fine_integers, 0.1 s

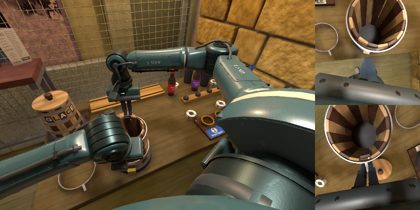R 463 -244 1032, -6 4 -100, 59 81 -1, 7. L 315 -135 1021, 27 -19 -94, -59 -81 0, 0. Base. Head -43 41. Camera 91 -57 1423, 55 -51 -66, -68 -73 0
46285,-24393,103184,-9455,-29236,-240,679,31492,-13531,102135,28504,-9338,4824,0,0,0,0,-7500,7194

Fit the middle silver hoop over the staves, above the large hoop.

46307,-24415,102381,-9378,-29010,-408,0,31494,-13530,102135,28504,-9339,4824,0,-3,-10,1,-7481,7198
